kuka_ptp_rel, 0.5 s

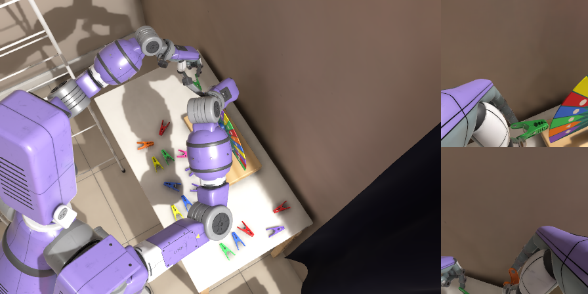R joints 91 13 -42 90 31 -85 73, 650 13 313, 14 50 -85, 96 -28 0, 10, tips 15 29 124, 15 64 125, 6 44 66, -10 42 58. L joints 86 24 -34 60 59 -68 3, 691 154 179, -9 -29 -95, -96 28 0, 10, tips 15 -29 124, 15 -64 125, 6 -44 65, -10 -42 58. Torso joints 400. Base. Camera 163 -423 1462, 29 24 -93, 68 -73 3

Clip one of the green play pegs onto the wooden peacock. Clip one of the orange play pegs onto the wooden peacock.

R: PTP_REL {A1 -1.85, A2 0.78, A3 0.80, A4 1.30, A5 -0.30, A6 1.96, A7 0.79}
R: GRIP(0.0)
R: SET_thumb({thumb_x 0.1, thumb_y 1.4, thumb_z -0.1})
R: SET_middle({middle_x 0.0, middle_y -0.3, middle_z -1.9})
R: SET_ring({ring_x -0.5, ring_y 0.3, ring_z -1.2})
L: PTP_REL {A1 0.22, A2 -0.20, A3 -2.06, A4 2.24, A5 -3.55, A6 -0.53, A7 1.77}
L: GRIP(0.0)
L: SET_middle({middle_x 0.0, middle_y -1.0, middle_z -0.4})
L: SET_ring({ring_x 0.0, ring_y -0.8, ring_z -1.9})
